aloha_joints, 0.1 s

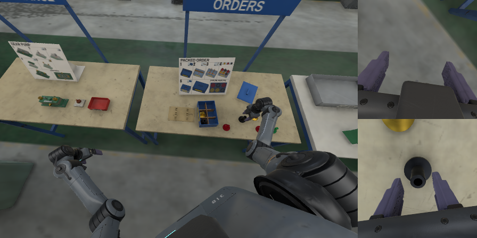R joints 2 19 63 66 -47 -81 -80, 248 -659 65, 0 0 -100, -88 47 0, 50. L joints 21 7 21 71 -14 -93 -8, 527 418 135, 0 0 -100, 0 -100 0, 94. Torso joints 638. Base. Camera 208 -28 925, 31 -18 -93, -51 -86 0
[0.364, 0.131, 0.360, 1.232, -0.236, -1.619, -0.146, 1.00, 0.031, 0.326, 1.107, 1.152, -0.816, -1.414, -1.403, 0.53, 0.638, 0.000, 0.000, 0.000]

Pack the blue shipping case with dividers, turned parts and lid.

[0.364, 0.131, 0.359, 1.232, -0.236, -1.619, -0.145, 1.00, 0.013, 0.343, 1.068, 1.106, -0.783, -1.359, -1.405, 0.10, 0.638, 0.000, 0.000, 0.000]
